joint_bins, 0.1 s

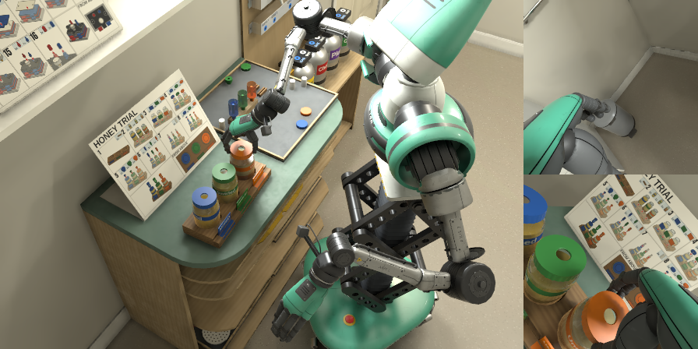R joints 89 49 -105 120 39 -74 92, 466 -130 942, 2 0 -100, 99 -15 2, 64, tips 13 6 124, 24 85 125, 6 85 125, -10 43 56, -22 42 50. L joints -24 41 34 133 29 -87 38, 349 455 970, 0 1 -100, -82 -57 -1, 96, tips 15 12 123, 21 -106 124, 4 -106 125, -12 -107 122, -28 -104 102. Torso joints 319. Base. Camera 448 1001 2083, -3 -67 -74, -100 5 -1

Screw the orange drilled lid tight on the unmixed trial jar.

125 122 132 125 130 114 143 130 128 128 128 128 128 128 128 128 128 128 128 128 128 128 128 128 128 128 128 128 128 128 255 128 128 128 128 128 128 128 128 128 128 128 128 128 128 128 128 128 128 128
